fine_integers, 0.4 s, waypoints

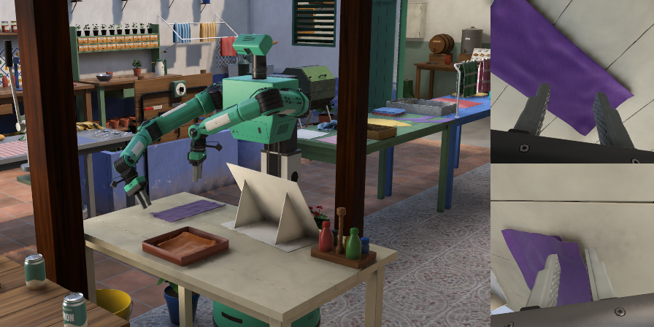R 684 -136 48, -10 56 -82, -2 -83 -56, 27. L 528 31 169, 3 -5 -100, 88 47 0, 47. Base. Camera 2434 1944 887, -74 -63 -24, -65 76 -1
68425,-13620,4799,-25452,-103,1386,2737,52765,3075,16874,15890,26510,-510,4684,0,0,0

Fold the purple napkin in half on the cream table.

68457,-14095,3610,-23317,-3666,1605,2737,52767,3092,16871,15891,26511,-513,4684,2,-3,-3
